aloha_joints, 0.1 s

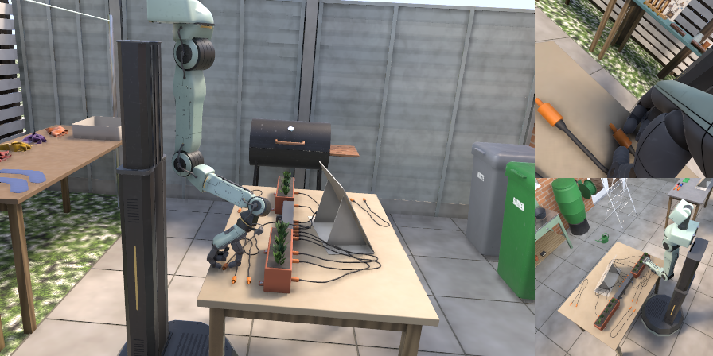R joints 25 -10 87 -24 -106 144, 232 -177 -2, 1 -5 -100, -98 -20 0, 11, tips 23 35 129, 24 78 130, 8 53 90, -13 48 80. Torso joints 832. Base. Camera 420 -1628 803, -3 95 -30, 100 5 5
[0.433, -0.169, 1.516, -0.414, -1.846, 2.511, 0.10, 0.023, 0.035, 0.129, 0.024, 0.078, 0.130, 0.008, 0.053, 0.090, -0.013, 0.048, 0.080, 0.832, 0.000, 0.000, 0.000]

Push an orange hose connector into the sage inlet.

[0.433, -0.169, 1.515, -0.414, -1.845, 2.511, 0.07, 0.023, 0.038, 0.129, 0.024, 0.075, 0.130, 0.008, 0.053, 0.089, -0.013, 0.048, 0.080, 0.832, 0.000, 0.000, 0.000]
